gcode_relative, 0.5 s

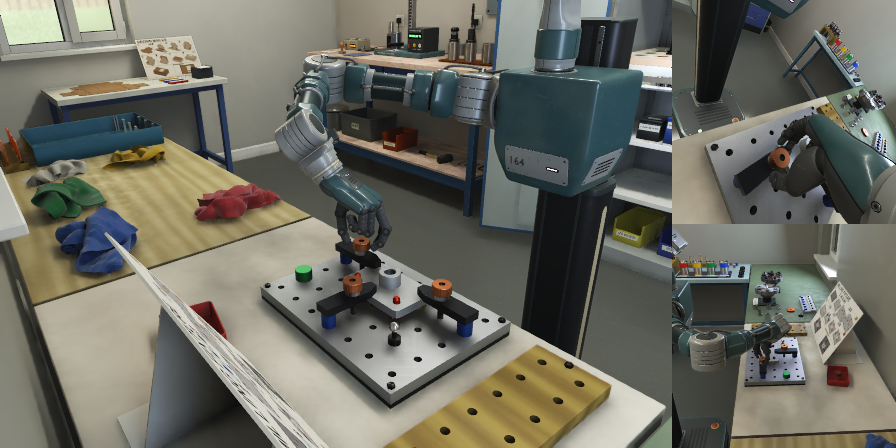R 429 -120 66, 2 0 -100, -54 84 -1, 40, tips 14 19 124, 24 74 125, 6 74 125, -10 40 66, -22 39 60. Base. Camera 965 539 484, -54 -74 -41, -80 60 -4

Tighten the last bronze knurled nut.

G91 G1 X0.1 Y0.8 Z-0.2 A-0.2 B0.0 C49.5 S40.7
